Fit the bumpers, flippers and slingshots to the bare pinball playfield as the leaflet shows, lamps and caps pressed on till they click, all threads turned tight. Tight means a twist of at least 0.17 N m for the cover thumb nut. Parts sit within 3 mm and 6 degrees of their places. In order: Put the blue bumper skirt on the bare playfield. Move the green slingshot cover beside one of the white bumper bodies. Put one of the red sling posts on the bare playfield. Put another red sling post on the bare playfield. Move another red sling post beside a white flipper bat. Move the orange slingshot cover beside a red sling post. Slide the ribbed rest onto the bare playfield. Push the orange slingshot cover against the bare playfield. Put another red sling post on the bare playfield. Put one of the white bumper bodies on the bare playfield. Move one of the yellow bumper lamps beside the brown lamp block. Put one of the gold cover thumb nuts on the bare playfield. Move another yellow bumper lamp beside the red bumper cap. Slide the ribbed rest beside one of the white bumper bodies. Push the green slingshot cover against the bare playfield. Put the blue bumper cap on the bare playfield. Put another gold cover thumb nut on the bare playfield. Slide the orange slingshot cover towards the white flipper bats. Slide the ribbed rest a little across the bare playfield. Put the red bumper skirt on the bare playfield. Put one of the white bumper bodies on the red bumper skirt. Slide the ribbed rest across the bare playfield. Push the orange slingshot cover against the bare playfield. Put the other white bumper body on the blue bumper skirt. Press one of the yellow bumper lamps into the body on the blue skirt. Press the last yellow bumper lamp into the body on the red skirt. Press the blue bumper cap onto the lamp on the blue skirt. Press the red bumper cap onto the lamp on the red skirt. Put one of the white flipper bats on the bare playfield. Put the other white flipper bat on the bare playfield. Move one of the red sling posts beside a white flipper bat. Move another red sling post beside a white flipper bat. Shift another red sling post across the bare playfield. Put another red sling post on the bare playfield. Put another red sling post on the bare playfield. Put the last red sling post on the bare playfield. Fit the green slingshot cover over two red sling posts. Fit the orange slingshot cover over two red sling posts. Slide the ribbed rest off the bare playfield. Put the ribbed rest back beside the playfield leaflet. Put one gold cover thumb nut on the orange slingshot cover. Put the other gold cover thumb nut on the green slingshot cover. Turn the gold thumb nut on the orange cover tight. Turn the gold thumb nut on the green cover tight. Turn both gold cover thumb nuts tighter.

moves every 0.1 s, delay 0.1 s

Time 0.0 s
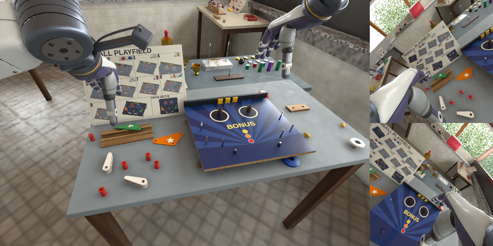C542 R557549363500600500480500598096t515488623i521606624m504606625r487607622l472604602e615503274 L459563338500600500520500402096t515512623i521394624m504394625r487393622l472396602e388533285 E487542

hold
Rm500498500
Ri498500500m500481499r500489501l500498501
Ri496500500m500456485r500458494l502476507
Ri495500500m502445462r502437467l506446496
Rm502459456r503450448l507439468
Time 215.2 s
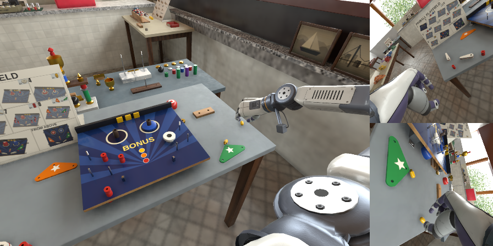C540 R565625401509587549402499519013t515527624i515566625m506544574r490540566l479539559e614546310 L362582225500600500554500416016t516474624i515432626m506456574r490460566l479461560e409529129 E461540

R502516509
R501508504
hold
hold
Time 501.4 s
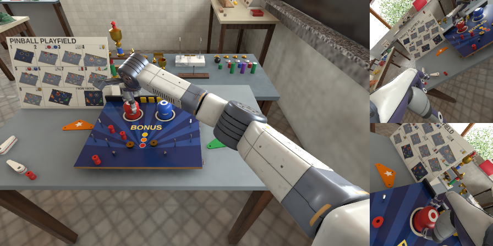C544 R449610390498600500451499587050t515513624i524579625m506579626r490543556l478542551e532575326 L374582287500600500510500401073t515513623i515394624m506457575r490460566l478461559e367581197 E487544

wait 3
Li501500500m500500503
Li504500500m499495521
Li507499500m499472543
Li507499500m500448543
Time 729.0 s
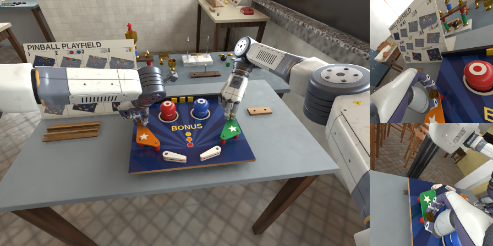C544 R545609376500600498427499432017t514530624i524562625m506563625r490541557l479540552e583551321 L462609367500600500556500417018t515471624i524439626m507438625r490459557l478459552e407538305 E493544

R500500500500558500500t503518494l500501499 L500500499500555500500t501483495r500499499l500499499
R500500500500558500500i498491497r500501499 L500500499500555500500t502481494i498511496m499508496r500499499e464502477
R501500500500558499500r500502499 L500501499500555500500t502481494i498512496m500509496e469501478
R501500500500553500500 L499500500500551499500r500499499e479497483
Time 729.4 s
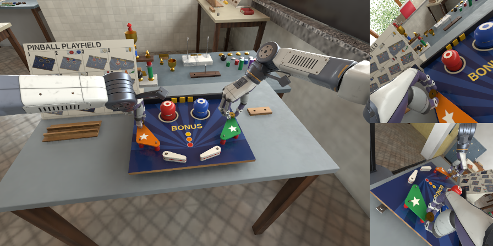C544 R544609375500600497400500493016t515530624i524562625m506562625r490542556l478541551e605546309 L462609367499600500494500400017t515470624i524439626m506438625r490458556l478458551e393539296 E493544

R501500500500546500500 L499500500500544499500t501481494
R501500500500541500500e515475482 L500500500500538499500
R501500500500537499500 L500500500500534499500
R500499500501533499500 L500500500500531499500e497517501
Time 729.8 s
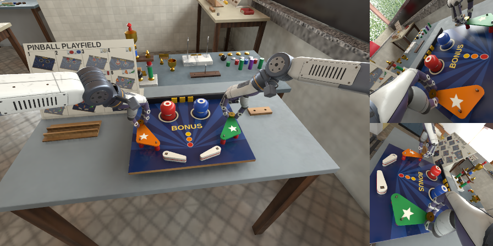C544 R544609375499600497418501557016t516531624i524562625m506562625r490543556l478542551e612537302 L462609367500600500436500423017t515470624i525439626m506438625r490457556l478458551e388541293 E493544

R500500500500530499500 L500500500500529500500
R501500500500529499500e488469499 L500500500501529500500
R501500500499529499500e489478500 L500500500501529500500
R501500499499530499500e493489501 L500500500500529500500
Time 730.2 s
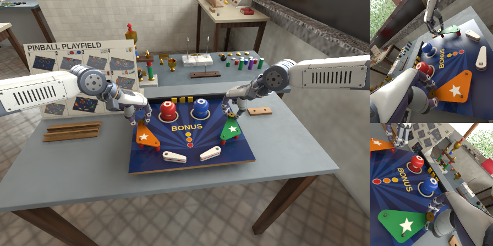C544 R544609375499600498446501584016t516530624i524562625m506562625r490543556l478542551e608526301 L462609367501600501411501454017t515470624i525439626m506438625r490457556l478458551e389549295 E493544

R501500500499532499500e497501503 L500500501500530501500
R501500500500533499500e499512506 L500500501500531500500
R501500500500541499500t500518494e497522511 L500500500500539500500
R501500500499551498500e486519518 L500500501500548501500
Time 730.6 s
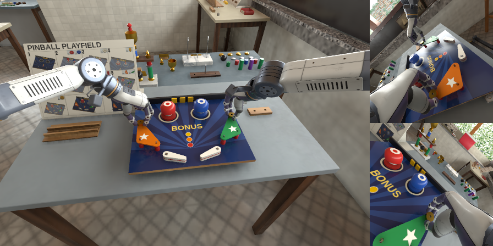C544 R544609375499600498482502598016t516531624i524562625m506562625r490543556l478542551e608529303 L462609367501600500401501488017t515470624i525439626m506438625r490457556l478458551e396555300 E493544

R501500500499557498500 L500500501500553501500
R501500500499558498500e460498526 L500500501501554500500e560501528
R501500500500557498500 L500500500500555500500
R501500500499554498500e456500523 L500500500501552501500
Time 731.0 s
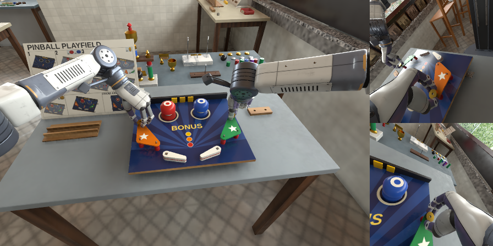C544 R544609375499600498554503584016t516530624i524562625m506562625r490543556l478542551e594531313 L462609367501600500417501556017t515470624i525439626m506438625r490457556l478458551e418556310 E493544

R501500499499536499500 L501499500500534502500
L501499500500515502500
R501499499500503500500
hold
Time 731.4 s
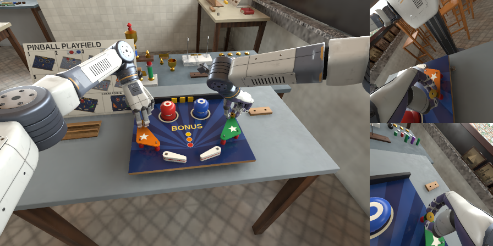C544 R544609375499600498583502555016t515530624i524561625m506562625r490543556l478542551e587531316 L462609367501600500445501584017t515470624i525439626m506438625r490457556l478458551e431556313 E493544

hold
Rt500510498i499496499m500496499 Lt500490497i499506498m500504498
Rt500501500i500500501m500499500 Lt500501500i500501500m500501500
Rt500498500i500502500m500502500 Lt500502500i500498500m500498500
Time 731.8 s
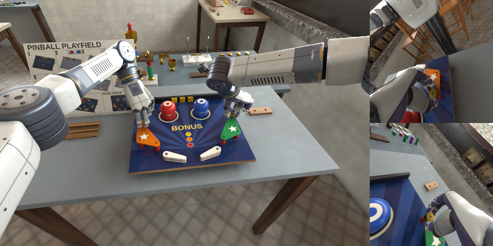C544 R544609376499600498584502555018t515529624i524562625m506562625r490543556l478542551e587531316 L462609367500600500445500584018t516471624i525438626m506437625r490457556l478458551e431556313 E493544

Rt500496500i500504500m500504500 Lt500504500i500496500m500496500
Rt500494500i500507500m500507500r500499502l500499501 Lt500507500i500489500m500491500r500501502l500501501
Ri500507500r500500504l501497503 Li499491499m500493500r500502506l500500503
Rt500498500m500504500r500499505l501498505 Lt500503500i499495499m500496500r500501505l500501503
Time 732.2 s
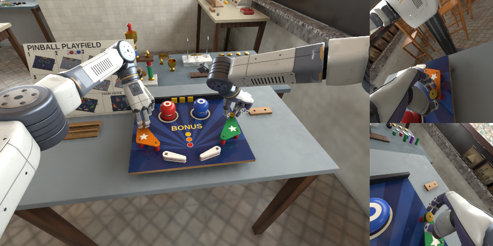C544 R545609375499600498583502555030t515523625i524569625m506569625r490543558l478540552e587531316 L462609367500600500445500584033t516478625i525429626m506430625r490459558l478459552e431556313 E493544

Rr500497505 Lt499500500r500501503l501502506
Rr500497504l500500502 Lr500500502l500501503
Rr500498503l500500502 Li500501500r500500502l500500503
Rr500500502 Lr500500502l500500502
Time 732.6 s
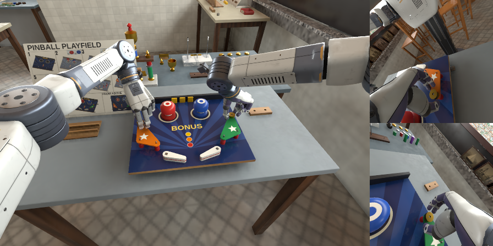C544 R544609375499600498583502555032t515523624i524571625m506570625r490540564l478539557e587531316 L462609367500600500445500583034t515478625i524429625m506429625r490459563l478460557e431556313 E493544

Rr500500502 Lr500500502
R500500500500488500500l501500502 L500500500500490500500r500500502
R500500500500468501500r500500502e526497487 L500501500500470500500r500500502
R501500500500451501500 L499501500500453500500l501501501
R500500499501444501500l500500501e545501475 L499499499500446499500r500500501e429499476
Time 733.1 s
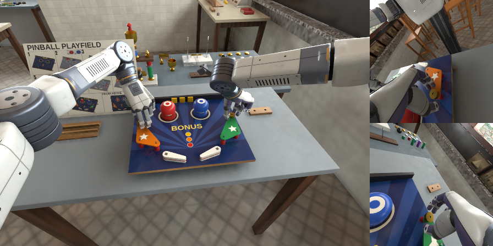C544 R544609375499600497566503575032t515523624i524571625m506570625r490540566l479539559e595531312 L462609367499600500427499568034t515478625i524429625m506429625r490459565l478460559e418557310 E493544

R500499499501443502500 L500498499501445499500
R500500499501444502500e539508474 L500498500501446499500
R501500500501447502500 L500500500500449499500e454490473
R500500500501454502500 L500500500500456498500
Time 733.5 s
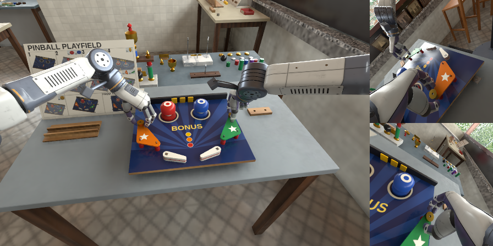C544 R544609375500600497496503600032t515523624i524571625m506570625r490540566l479539560e609533303 L462609367499600500400499502034t515478625i524429625m506429625r490459566l479461560e396554300 E493544

R500499501501459502500 L500499500501461499500
R500500501501462502500 L500500500501463499500e484475486
R500499502501463502500e510528497 L500499500501464499500
R501500501501463502500 L500500500500465499500
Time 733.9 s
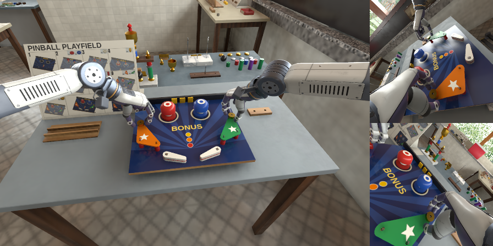C544 R544609375499600497444502583032t515523624i524571625m506570625r490540566l479539560e614539300 L462609367500600500413500451034t515478625i524430625m506429625r490459566l479461560e389545294 E493544

R502501500500464501500 L501500500500466500500e504465496
R500500500501464501500 L501500500500466500500
R499500500501464501500 L500500500500466500500e506485501
R500500500501463501500 L500500500500465499500e501507503
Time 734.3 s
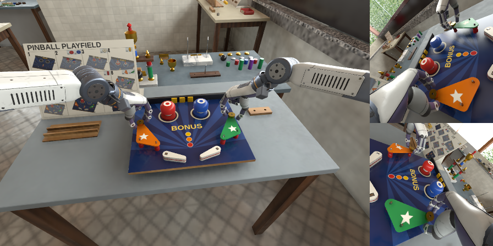C544 R544609375499600498409500542032t515523624i524571625m506570625r490540566l479539560e613548302 L462609367500600500449500414034t515478625i524430625m506429625r490459566l479461560e391534294 E493544

R500501500500457501500 L500500500500459499500e505514508
R499501501500450501500 L500500501500452500500
R499501501500445501500 L501500501500447500500
R500501501501444501500e446506532 L501500501500446500500e536496523
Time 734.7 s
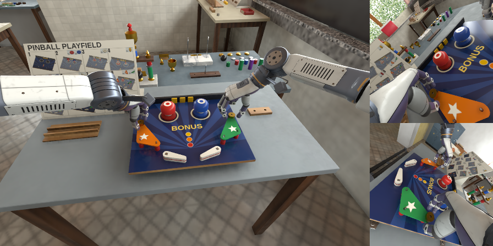C544 R545609375499600498402498480032t515523624i524571625m506570625r490540566l479539560e601554312 L462609367501600500507500400034t515478625i524430625m506429625r490459566l479461560e396538298 E493544

R500500500501442501500 L500499500500444500500
R500499500501443500500 L499499500500446501500
R500500499500452500500 L500500500499454501500e539503519
R500500500500463499500 L500501500499464501500
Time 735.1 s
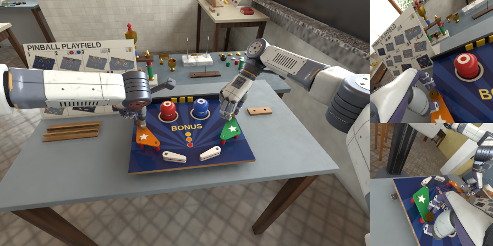C544 R544609375497600498441497420032t515523624i524571625m506570625r490540566l479539560e579555322 L462609367501600501569500428034t515478625i524430625m506429625r490459566l479461560e411538306 E493544

R501500500500470499500e464496508 L500500500499471500500e527498510
R500499500501472499500 L501500499499474500500
R500499500501480499500e477489504 L501499499500481500500e514500504
hold
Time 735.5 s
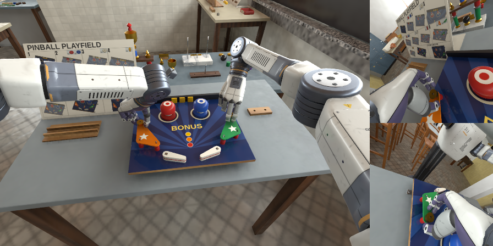C544 R544609375498600498474497404032t515523624i524571625m506570625r490540566l479539560e567554325 L462609367501600500590500457034t515478625i524430625m506429625r490459566l479461560e419538309 E493544

R501500501500498499500 L500500500
hold
hold
Rt500505500i500495500m500496500 Lt500494500i500504500m500505500
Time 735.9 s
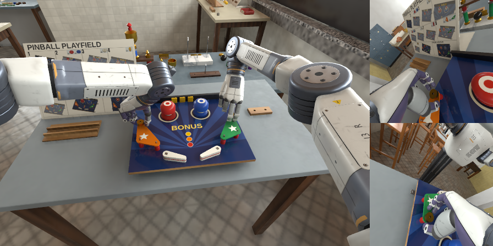C544 R544609375499600497475497403032t515523624i524571625m506570625r490540566l479539560e566552325 L462608367500600501591500458034t515478625i524430625m506429625r490459566l479461560e420538309 E493544

hold
Rt499505500i499495500m500496500 Lt500495500i500504500m500505500
Rt499505500i499495500m500496500 Lt500495500i500504500m500505500
Rt499500500i500495500m500496500 Lt500495500i500504500m500505500
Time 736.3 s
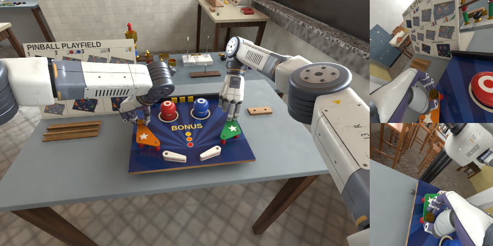C544 R544609375499600497475497403023t515527625i524566625m506566625r490540566l479539560e566552325 L462608367500600501591500458023t515472625i524434625m506434625r490459566l479461560e420538309 E493544

Rt500499500i500495500m500496500 Lt500500499i500504500m500505500
Ri500499500m500495500 Lt500501499i500505500m500500499
Rt501508498i499498499m500499499r500500499 Lt501492498i499502499m500503498
Rt501516496i499495498m500496498r500500497l500501498 Lt502483496i499504498m500506497r500500497l500500498
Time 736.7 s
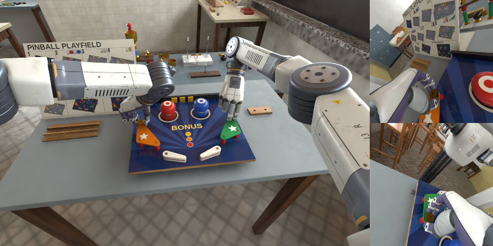C544 R544609375499600497475497403020t515527625i524562625m506562626r490540566l479539560e566552325 L462608367500600501591500458020t515472624i524437626m506437625r490459566l479461560e420538309 E493544

Rt502521494i499491497m500492496l501500497 Lt502481495i498505498m500508497l501500497
Rt502520494i499490497m500491496r500500497l501500497 Lt501485496m499507498
Rm500490496r500500497l501501497 L499500501i499507498m499508497r500500497l501499497
Rr500500497l501500498 Lt502485496
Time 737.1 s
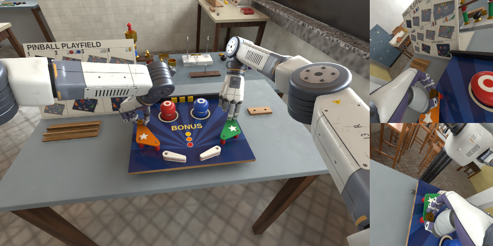C544 R544609375499600498475497403017t515530624i524561625m506562625r490540562l479539556e566552325 L462608367500600501591500458018t514469624i524437625m506437625r491460562l480461556e420538309 E493544

Rr500500497l500500498 Lr500500497l500500498
R500500500500508500500m499491496r500500497l500500498 L499500500500507500500t502482495r499500497l500500498
R500500500500528499500 L499500500500526500500t502480494i498508498m500508497l500500498e481491492
R500500500500547499500r500501498l500501498 L499500501500544500500t502479493m500509496r500499497l500499498
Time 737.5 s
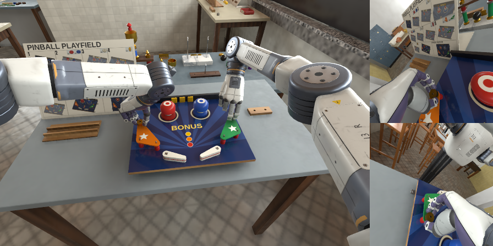C544 R544609375499600498462498407016t515530624i524561625m506562625r490540559l479540553e570552325 L462609367501600500585500447017t515469624i524437625m506437625r490460559l479460554e417537308 E493544

R500500500500556499500e564493483 L499500501500554500500t502480493r500499498l500499498
R500500500499558499500 L500501500500556500500i499509497m500509497
R500500501499558499500r499501499l500501499e563489472 L500501500500556500500e457499476
R501500501500558500500 L500501500501555500500r500499499l500499499
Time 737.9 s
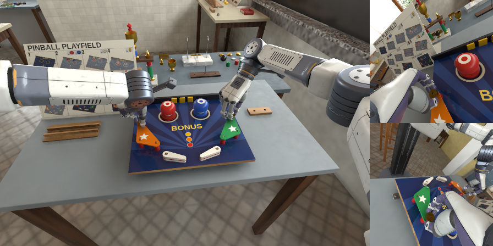C544 R544610375500600497413499450016t515530624i524561625m505562625r490540558l479541552e594550317 L462609367500600500537500407017t515469624i523437625m506438625r490459557l479459552e401536301 E493544

R501500500500556500500e551484467 L500500500501554500500
R501500500500554500500r500501499 L500500500500552500500e475502482
R501500501500548500500 L500500501500545499500e485500488
R501500500501541500500 L500500501500539499500
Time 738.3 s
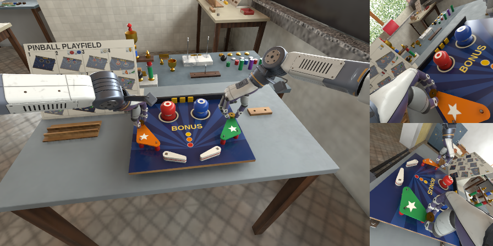C544 R545609375500600497402500522016t515530624i524561625m505562625r490541557l478541551e610543305 L462609367499600500467500406017t515469624i524437625m506437625r490458556l478459551e391536294 E493544

R501499500501537499500 L501500501501535499500
R501500500500534499500i498490497r500501499e502471491 L501500501501533500500
R501500501500531499500 L501500500501530500500e494532501
R501500500500530499500e489466498 L501500500500529500500
